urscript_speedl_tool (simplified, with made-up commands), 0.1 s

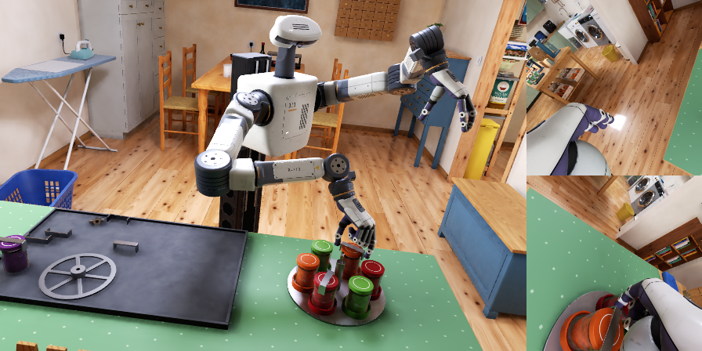R 296 595 880, -13 98 -18, 82 0 -57, 48, tips 15 4 124, 15 89 125, 6 44 74, -10 40 66, -21 39 59. L 522 270 1040, 0 100 0, -75 0 66, 96, tips 15 12 123, 21 -106 124, 4 -106 125, -13 -107 122, -28 -104 102. Base. Camera 684, 4 42 91, 100 -9 0

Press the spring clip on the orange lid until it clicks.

right: speedl(in_tool([-0.007, -0.003, -0.003, 0.00, 0.68, 0.00]), a=5)
right: rq_move(155)
right: set_thumb([0.005, 0.052, 0.000])
right: set_index([0.005, -0.053, 0.000])
right: set_middle([0.000, -0.001, -0.009])
right: set_ring([0.000, 0.000, 0.000])
right: set_little([0.000, 0.000, 0.000])
left: speedl(in_tool([0.000, 0.000, 0.000, 0.00, 0.00, 0.00]), a=5)
left: rq_move(0)
left: set_thumb([0.000, 0.000, 0.000])
left: set_index([0.000, 0.000, 0.000])
left: set_middle([0.000, 0.000, 0.000])
left: set_ring([0.000, 0.000, 0.000])
left: set_little([0.000, 0.000, 0.000])
set_base([0.000, 0.000, 0.00])
